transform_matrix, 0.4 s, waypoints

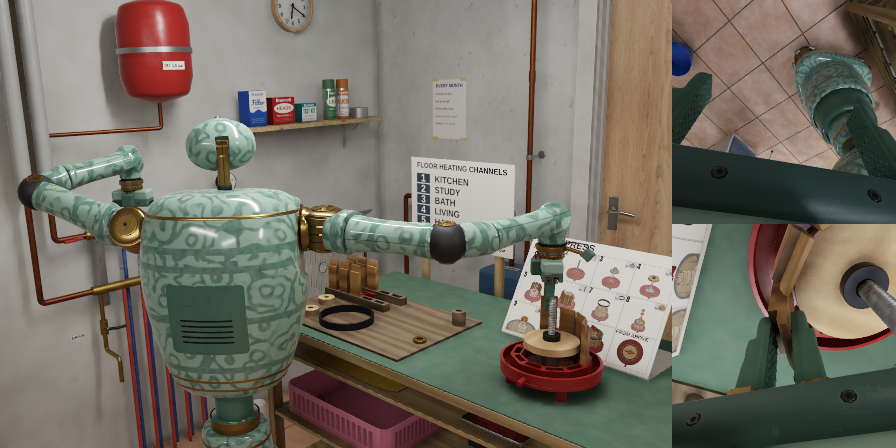R 69 -781 166, 1 1 -100, -100 9 -1, 13. L 361 376 295, 0 0 -100, 0 -100 0, 110. Base. Camera -1484 -454 714, 97 12 -21, 11 -99 -3
right matrix: -0.093 -0.996 0.006 0.069 -0.996 0.093 0.005 -0.781 -0.006 -0.006 -1.000 0.166; gripper: 0.013
left matrix: 1.000 0.001 -0.001 0.361 0.001 -1.000 0.000 0.376 -0.001 0.000 -1.000 0.295; gripper: 0.110
base: 0.000 0.000 0.000

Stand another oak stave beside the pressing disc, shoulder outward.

right matrix: -0.083 -0.996 0.017 0.068 -0.997 0.083 -0.006 -0.781 0.005 -0.017 -1.000 0.156; gripper: 0.000
left matrix: 1.000 0.001 -0.001 0.361 0.001 -1.000 -0.001 0.377 -0.001 0.001 -1.000 0.294
